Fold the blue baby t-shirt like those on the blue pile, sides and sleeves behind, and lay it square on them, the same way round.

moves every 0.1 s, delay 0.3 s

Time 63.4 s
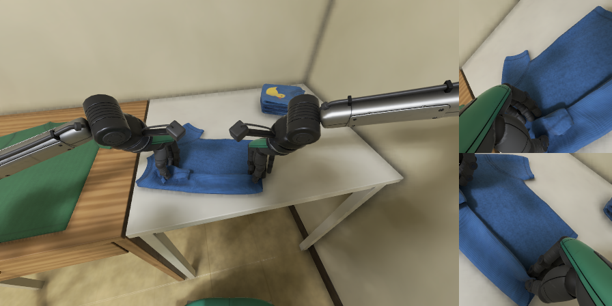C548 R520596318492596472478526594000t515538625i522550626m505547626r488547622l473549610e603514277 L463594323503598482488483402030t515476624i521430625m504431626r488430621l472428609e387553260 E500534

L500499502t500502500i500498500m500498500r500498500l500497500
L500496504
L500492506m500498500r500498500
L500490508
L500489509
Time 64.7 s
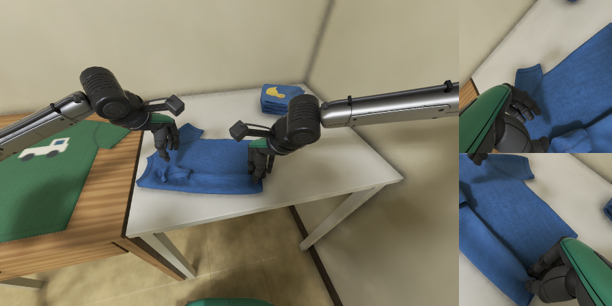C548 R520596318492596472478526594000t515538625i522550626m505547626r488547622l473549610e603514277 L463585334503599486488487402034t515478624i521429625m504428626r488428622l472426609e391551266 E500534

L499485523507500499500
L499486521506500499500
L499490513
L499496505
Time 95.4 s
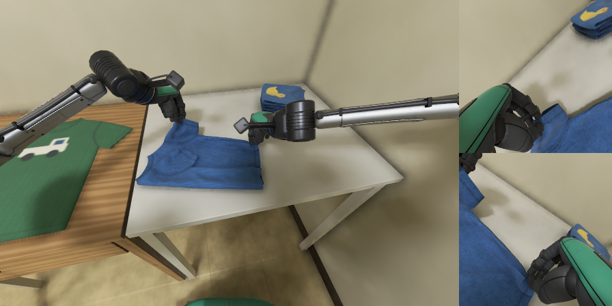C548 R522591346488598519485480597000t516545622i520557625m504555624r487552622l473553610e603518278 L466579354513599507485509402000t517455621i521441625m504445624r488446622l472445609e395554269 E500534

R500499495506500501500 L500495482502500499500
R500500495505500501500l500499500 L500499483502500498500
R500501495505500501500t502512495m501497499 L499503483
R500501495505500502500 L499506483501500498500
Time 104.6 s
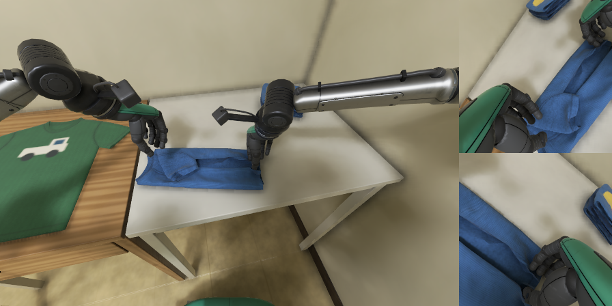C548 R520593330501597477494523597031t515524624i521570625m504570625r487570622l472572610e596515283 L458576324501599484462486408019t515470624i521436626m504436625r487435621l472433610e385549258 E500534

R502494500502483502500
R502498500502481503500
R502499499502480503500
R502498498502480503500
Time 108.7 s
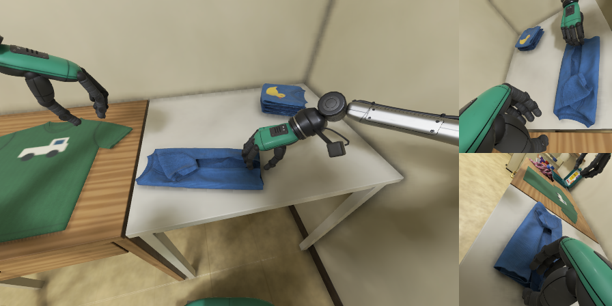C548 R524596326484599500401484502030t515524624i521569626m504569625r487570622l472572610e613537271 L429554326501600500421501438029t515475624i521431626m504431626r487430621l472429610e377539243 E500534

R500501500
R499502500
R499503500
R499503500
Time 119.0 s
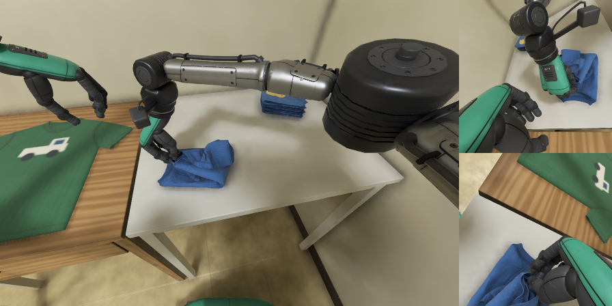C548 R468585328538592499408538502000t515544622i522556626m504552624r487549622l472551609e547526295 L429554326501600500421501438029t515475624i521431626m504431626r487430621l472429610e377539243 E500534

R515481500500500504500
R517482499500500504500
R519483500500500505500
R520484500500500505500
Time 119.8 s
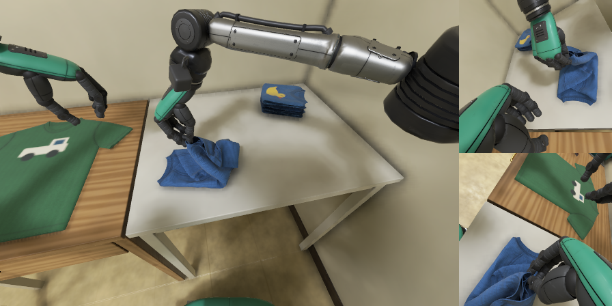C548 R480570327525597500403525502000t515544622i522556626m504552624r487549622l472551609e567523295 L429554326501600500421501438029t515475624i521431626m504431626r487430621l472429610e377539243 E500534

R524490500500500504500
R525493500500500505500
R525494500500500505500
R525496499500500504500
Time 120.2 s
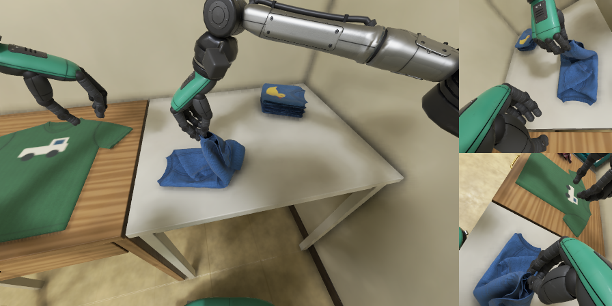C548 R491565327518598500402518502000t515544622i522556626m504552624r487549622l472551609e578522292 L429554326501600500421501438029t515475624i521431626m504431626r487430621l472429610e377539243 E500534

R525497499499500504500
R525499500499500504500e524505489
R526500500500500504500e525504487
R525502499500500504500e525506486
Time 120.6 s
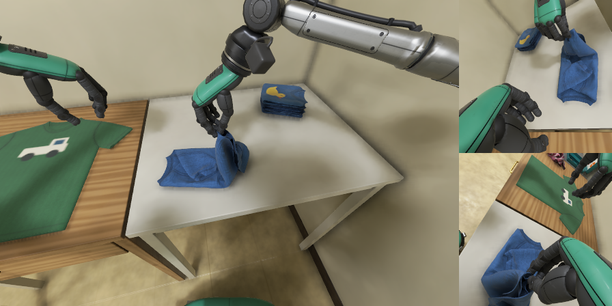C548 R500564327512599500401512502000t515544622i522556626m504552624r487549622l472551609e589525288 L429554326501600500421501438029t515475624i521431626m504431626r487430621l472429610e377539243 E500534

R525504500500500505500e523508486
R525506500500500505500
R525506500500500504500
R524509499499500504500
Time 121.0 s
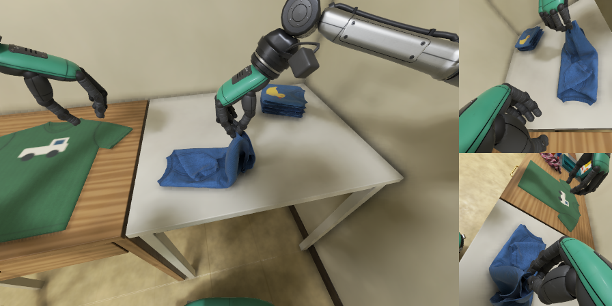C548 R510565327506600500400506502000t515544622i522556626m504552624r487549622l472551609e599528283 L429554326501600500421501438029t515475624i521431626m504431626r487430621l472429610e377539243 E500534

R522509500499500504500
R522511500500500505500
R521512500500500505500
R521514499500500504500
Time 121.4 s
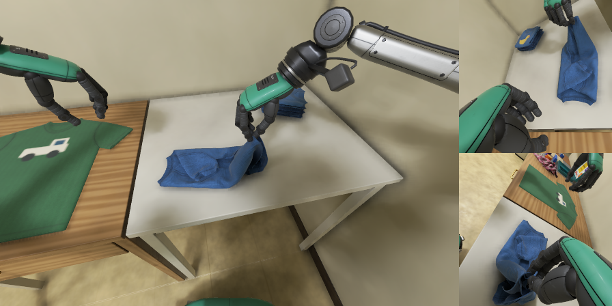C548 R521569327499600500400499502000t515544622i522556626m504552624r487549622l472551609e607532277 L429554327501600500421501438029t515475624i521431626m504431626r487430621l472429610e377539243 E500534

R519515500500500504500
R518516500500500504500
R517517500500500505500
R515518500500500505500e510506487
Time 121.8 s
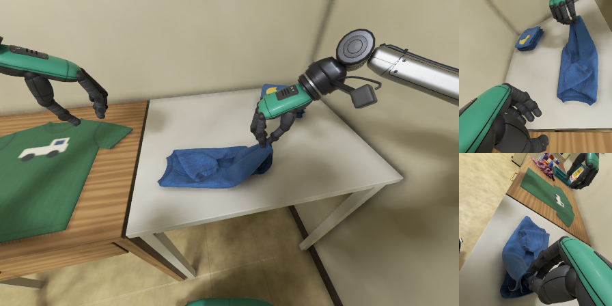C548 R528574327493600500400493502000t515544622i522556626m504552624r487549622l472551609e613536270 L429554327501600500421501438029t515475624i521431626m504431626r487430621l472429610e377539243 E500534

R514519500500500505500e509505488
R513520500500500504500
R511521499500500504500
R509521499500500505500
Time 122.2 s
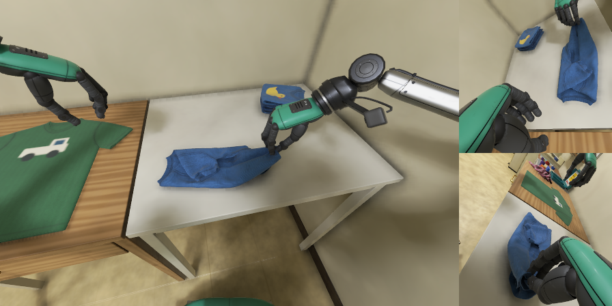C548 R534581327486599500401486502000t515544622i522556626m504552624r487549622l472551609e617539265 L429554326501600500421501438029t515475624i521431626m504431626r487430621l472429610e377539243 E500534

R508520499500500505500
R505513500
hold
hold
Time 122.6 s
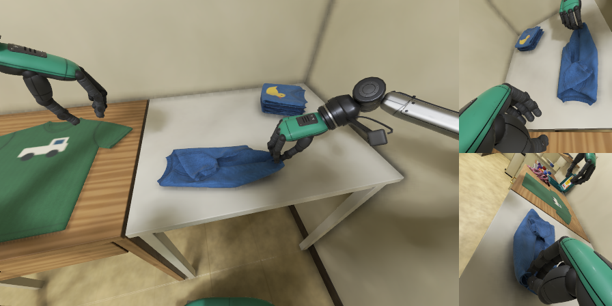C548 R538590326480598500402480502000t515544622i522556626m504552624r487549622l472551609e619543261 L429553326501600500421501438029t515475624i521431626m504431626r487430621l472429610e377539243 E500534

hold
R500500500
hold
R499497500 L507501504500503500500t500503500i500497500m500497500r500497500l501497500
R497492500500500499500 L518504511500508500500
R495488500 L526506517500511500500
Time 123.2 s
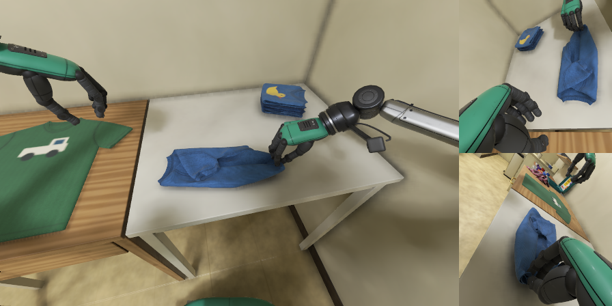C548 R539591327479598501402479502000t515544622i522556626m504552624r487549622l472551609e619543261 L429553326501600500421501438029t515475624i521431626m504431626r487430621l472429610e377539243 E500534

R495487500500500499500 L530506519500512501500
R495486500500500499500 L530505519500512501500
R494486499500500498500 L530506519500513500500
R494486499 L529506519500513500500
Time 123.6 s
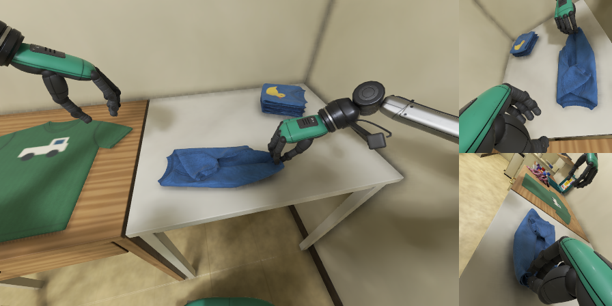C548 R537588326480598501402480502000t515544622i522556626m504552624r487549622l472551609e619542262 L436555331501600500415500447035t515478624i521428626m504428626r487428622l473426610e382544255 E500534

R494486500500500499500 L529506519501512500500
R493487500500500499500 L531507519501511499500
R490487500 L533511518501510496500
R488487500500500499500e495492507 L534514518501510494500e522506519
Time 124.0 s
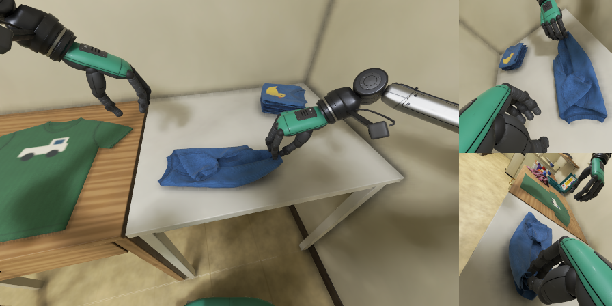C548 R535582326482598501402482502000t515544622i522556626m504552624r487549622l472551609e618541264 L449558339500600499407500464035t515478624i521428626m504428626r487428622l473426610e392547269 E500534

R488487500 L534515518502509494500
R487486500500500498500 L534514519502509494500
R488487499 L535515519502509494500
R488487500500500499500 L535515519501508494500
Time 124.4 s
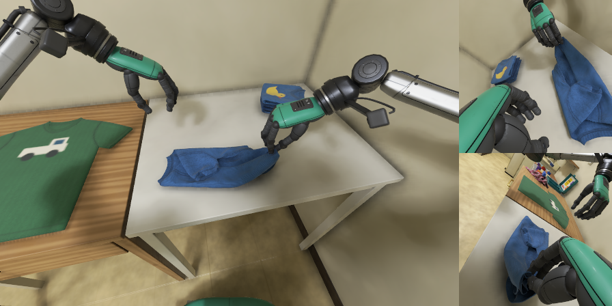C548 R530577327484599500401484502000t515544622i522556626m504552624r487549622l472551609e616538267 L464563348506600500402506480035t515478624i521428626m504428626r487428622l473426610e402550278 E500534

R488487500500500499500 L535515518501508494500
R490490500 L527512514502507495500
R495495499 L514505507
hold
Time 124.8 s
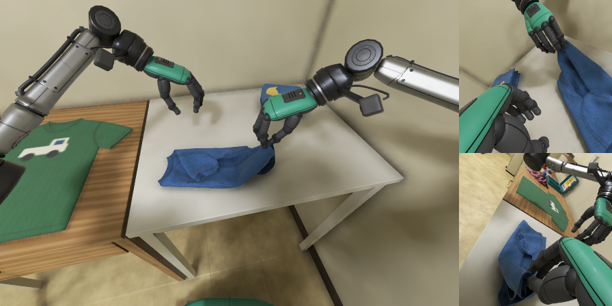C548 R526572327486599500401486502000t515544622i522556626m504552624r487549622l472551609e613536270 L477569355514599500401514490035t515478624i521428626m504428626r487428622l473426610e415552286 E500534

hold
L499500499500500500500
hold
L500500500
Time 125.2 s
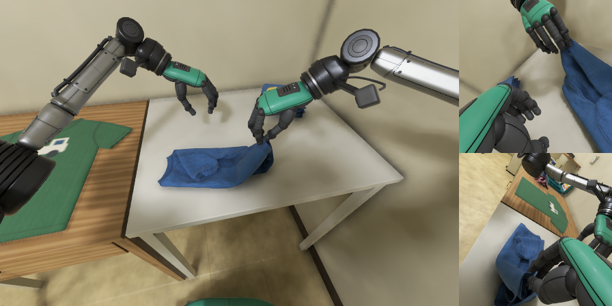C548 R524570327486599500401486502000t515544622i522556626m504552624r487549622l472551609e613536271 L483571358517599501402517496035t515478624i521428626m504428626r487428622l473426610e418553287 E500534

hold
hold
R502503499 L497500498t500504500i500497500m500497500r500497500l500496500
R506510498 L493502496500500501500
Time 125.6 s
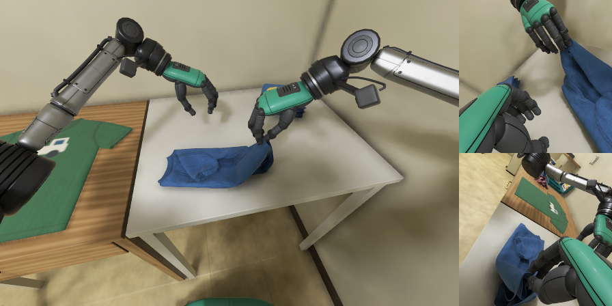C548 R524570327486599500401486502000t515544622i522556626m504552624r487549622l472551609e613536271 L483571358517599501402517496035t515478624i521428626m504428626r487428622l473426610e418553287 E500534

R510515497500501501500 L489504494500501502500
R511516496 L488504493500501503500r500499500
R510515496500500501500 L489503493500501503500
R510516497 L489504494499501502500
R510516497500500501500 L489504493499501502500
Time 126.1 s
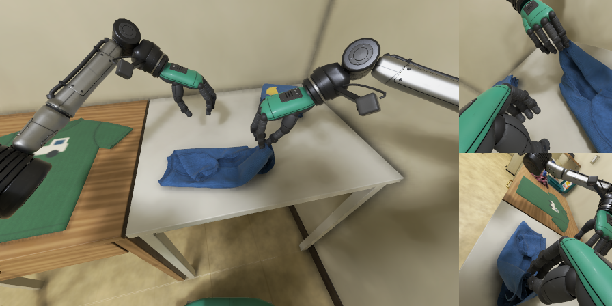C548 R527575326485599501401485503000t515544622i522556626m504552624r487549622l472551609e615538268 L480573356515599501401515496041t514481624i521425626m504425626r487425622l473422610e416554286 E500534

R511516496500500501500 L489504493500501502500
R511515496500500501500 L489504493500501503500
R510515496500500501500 L489504494
R507512497t502512495i499489496m500499500r500503500l500502500 L488505492500501502500
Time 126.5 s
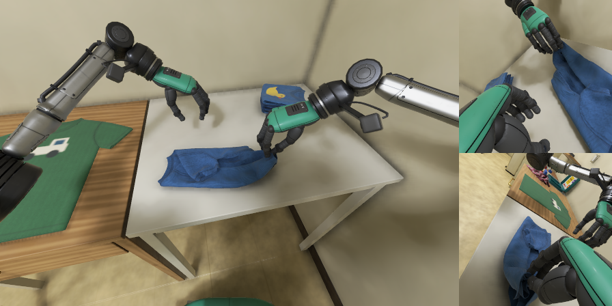C548 R531581325484599501401484502000t515544622i522556626m504552624r487549622l472551609e618541264 L475574353512599500401512497041t514482624i521425626m504425626r487424622l473422610e412554284 E500534

Rt501498500i499500499m500507501r499511500l499506500e502498498 L489507490
R501501500t500484502i499510499m500515501r500516501l499517500 L489508488e485503489
R500499500t500480502i499513499m500515501r500517500l500517500 L489508488
Rt500482502i500513500m500511501l501513500 L489508488
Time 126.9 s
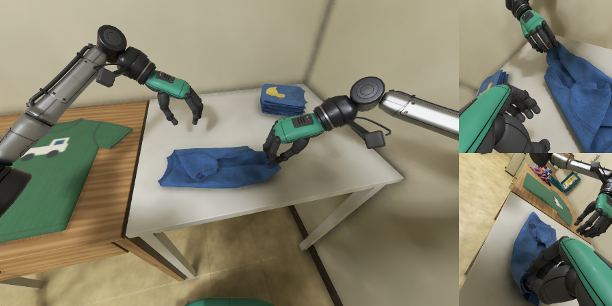C548 R534587323483599500401483502000t515544622i522556626m504553624r487552622l472553609e619541262 L470577350509600501400509499042t514482624i521425626m504425626r487424622l473422610e408556281 E500534

Rt500492501i500506501r500506499l501506500 L489509488
L489509488
Rt500501500i500499500m500499500r501500500l501500500 L489509488
R498495499500500499500t500496500i500504500m500504500r500505500l500505500 L492506491
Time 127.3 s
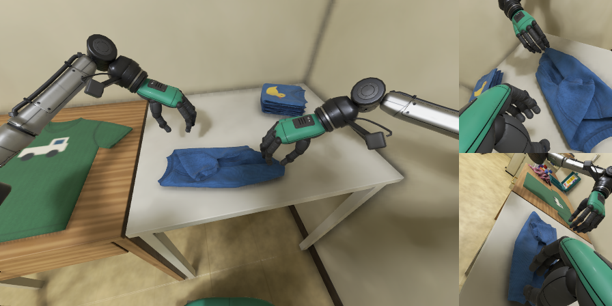C548 R535587323483599500401483502029t515525624i521569625m504569625r487568622l472570609e619541262 L466580346509600501400509499042t514482624i521425626m504425626r487424622l473422610e402557276 E500534

R496488499500500498500t500493500i500508500m500507500r500508500l500508500 L496502495
R494483499500500496500t500493500i500507500m500507500
R494481498500500496500
R493481498500500496500
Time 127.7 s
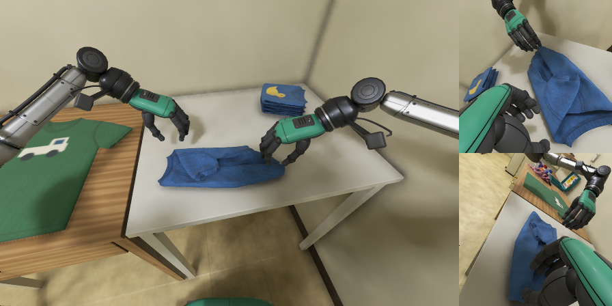C548 R534586323484599500401484502033t515523624i521571626m504571625r488572622l473574609e619540262 L462583341509600501400509499042t514482624i521425626m504425626r487424622l473422610e399558272 E500534

R493481498500500496500
R494486499500500497500
R498493499
hold
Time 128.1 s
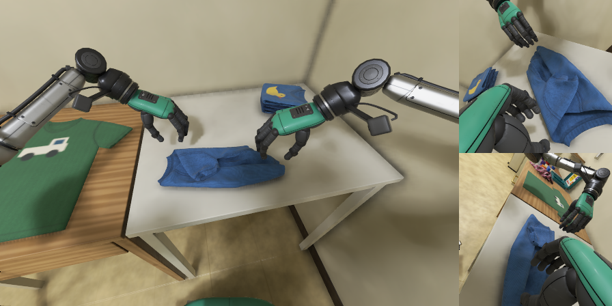C548 R532578322489599500401489502044t515517624i521577626m504577625r487578622l472579609e617537265 L462583341509600500400509499042t514482624i521425626m504425626r487424622l473422610e399558272 E500534

hold
R497500499t500502500i500499500m500499500r500499500
R483501497500500499500i500498500m500498500r500498500l500498500 Lt501502500i500498500m500498500r500498500l500499500
R468502494501500498500
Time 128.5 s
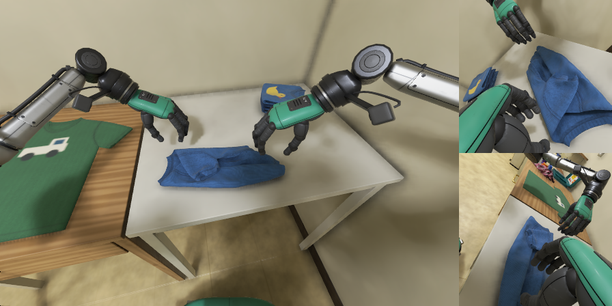C548 R531575322491600500400491503044t515517624i521577626m504577625r487578622l472579609e617537266 L462583341509600500400509499042t514482624i521425626m504425626r487424622l473422610e399558272 E500534

R459502492502501497500l500499500e483495520
R458502491502501497500e482493520
R459502491502501498500e479494521
R459503492502501498500e478496521
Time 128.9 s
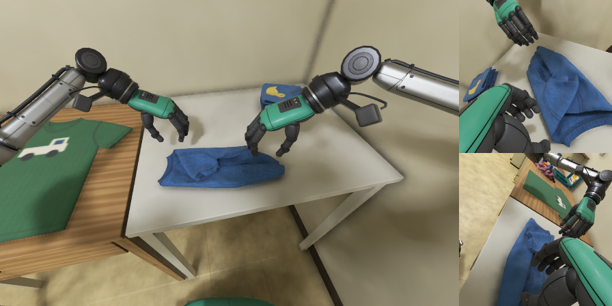C548 R522576321493600501400493503041t515519624i521575626m504575625r487576622l472577609e612536271 L462583341509600500400509499045t515483624i521423626m504423626r487423622l473421610e399558272 E500534

R459502492502501498500
R459502492502501498500
R459502492503501498500
R459502492503501498500
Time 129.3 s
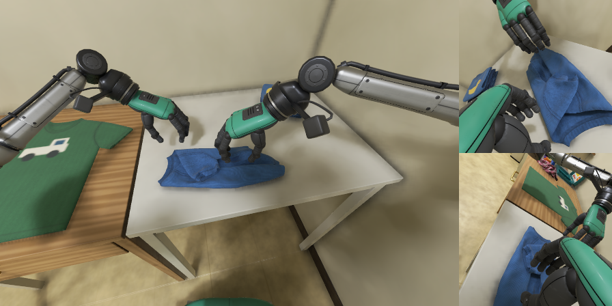C548 R503578317497600504400497504041t515519624i521575626m504575625r487576622l472577609e603534280 L462583341509600500400509499045t515483624i521423626m504423626r487423622l473421610e399558272 E500534

R461505495502501498500e467493518
R464507499502501498500
R465509501503501498500
R464508501503501498500
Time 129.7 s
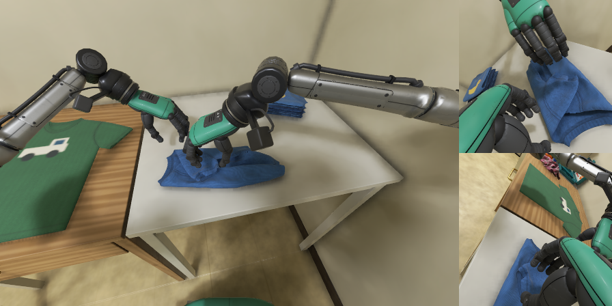C548 R488578315500600507400500505041t515519624i521575626m504575625r487576622l472577609e590532289 L462583341509600500400509499045t515483624i521423626m504423626r487423622l473421610e399558272 E500534

R464509500503501498500
R465509500503501499500
R465509501503501499500e465498506
R467509501502501499500 L500501500
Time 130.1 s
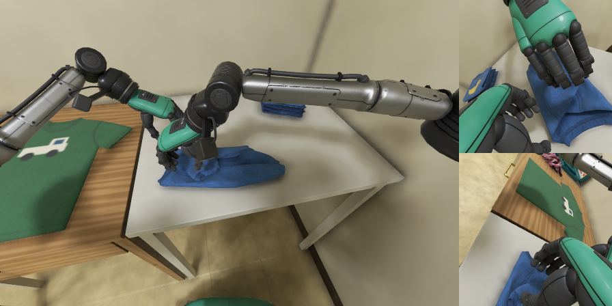C548 R473582315504599510400504507041t515519624i521575626m504575625r487576622l472577609e575531294 L462583341509600500400509499045t515483624i521423626m504423626r487423622l473421610e399558272 E500534

R478511500502501499500 L500509499498500500500
R491514500 L501517498497500500500
R498515500 L501521498496500500500
R499514500 L501519499497500500500
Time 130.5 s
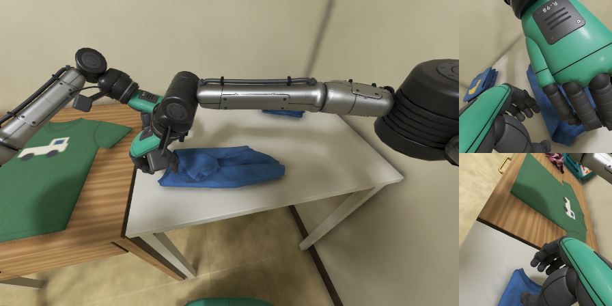C548 R459586316507599513400505508041t515519624i521575626m504575625r487576622l472577609e562531296 L462583341509600500400509499045t515483624i521423626m504423626r487423622l473421610e399559272 E500534

R499508500 L500512499498500500500
L500504499
hold
hold
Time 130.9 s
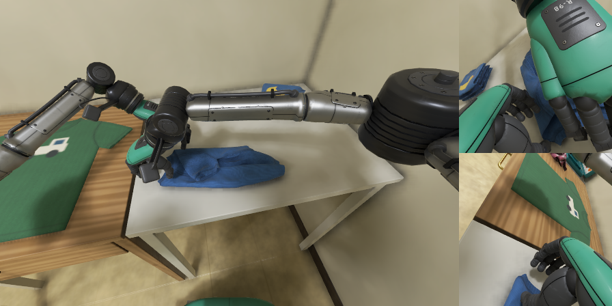C548 R458592316507599513401506509041t515519624i521575626m504575625r487576622l472577609e561534296 L462592340509599495400509499045t515483624i521423626m504423626r487423622l473421610e400561271 E500534

R502504500 L500503500
R502507501 L500506499
R502508501 L500508499
R502507501 L500508499
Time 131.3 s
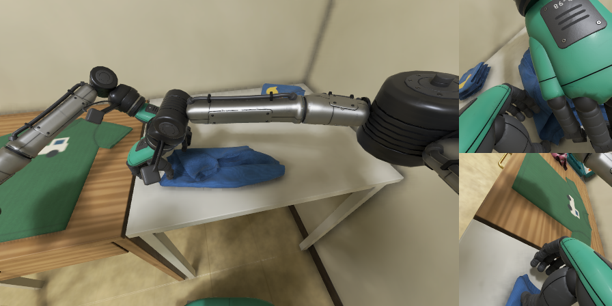C548 R458592316507599514401505509041t515519624i521575626m504575625r487576622l472577609e561534296 L462592340509599495400509498045t515483624i521423626m504423626r487423622l473421610e400562271 E500534

R502505501
hold
hold
hold
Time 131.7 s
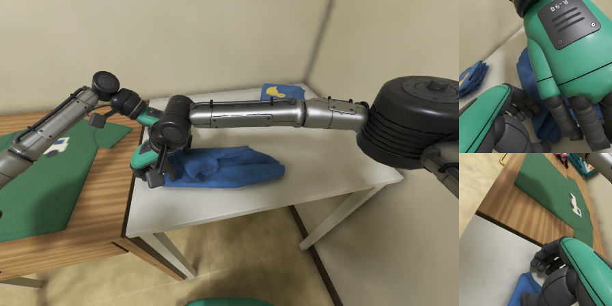C548 R459596317507599514401506509041t515519624i521575626m504575625r487576622l472577609e562536296 L462595340509599495400509498045t515483624i521423626m504423626r487423622l473421610e400563271 E500534

hold
L500500500t500499501i500501500m500501500r500501500
R500500499 L500501499
R500502500 L500502499t500499500
R500503500 L500503500
R500503500 L500503500
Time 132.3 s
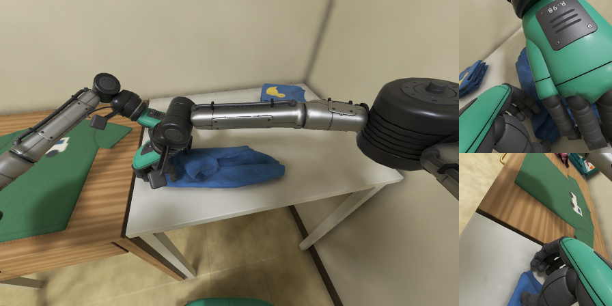C548 R459596317507599514401505509041t515519624i521575626m504575625r487576622l472577609e562536296 L462596340509599495400509498044t515483625i521424626m504424626r487423622l473421610e400563271 E500534

R500502500 L501503500
R500502500t500502500i500498500m500498500r500498500l500498500 L501503499i500501500r500502500l500501500
R501502500t500506499i500497499r500493500l500494500 L501503499t500495499i500504499m500502499r500507500l500507500
R502503500t501512498i500493499m500497499l500494500 L502503499t501487498i500507499m500504499r500506500
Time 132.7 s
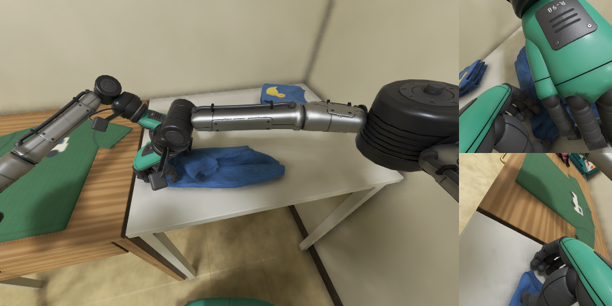C548 R459597317507599514401505509040t515519624i521575625m504575625r487576622l472577609e562537296 L462597340509599495400509498043t515482624i521424626m504424626r487423622l473421610e400563271 E500534

R503503500t501518496i500490498m500495499r500495500l500495500 L503503500t501479496i500510498m500506499
R503502500t501516497i500491499m500495499r500497500l500497500 Lt501479495i500511498m500507499r500502500l500503500
R503502500t501516495i500490498m500494499r500497500l500496500 L502502500t501485496i500510498m500507499r500504500l500504500
R503501500t501512497i500492499m500494499r500495500l500495500 L502503499t501491498i500508499m500507500r500505500l500505500
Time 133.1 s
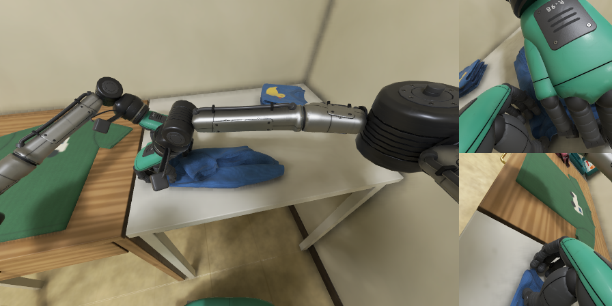C548 R459597317506599514401505509025t516530623i521569624m504571625r487569622l472571609e562537296 L463598340509599495400509498027t516471623i521431625m504427624r487430622l473428610e401564271 E500534

R503501500t501509497i500493498m500494499r500495500l500495500 L502503499r500505500l500505500
R502502500i500494499r500496500l500496500 L502502500t500496499i500505499m500505500r500505500l500505500
R502502501i500494499m500496500r500496500l500496500 L502503500t500497500m500505500r500505500l500504500
R502502501 L502503500499500500500l500504500
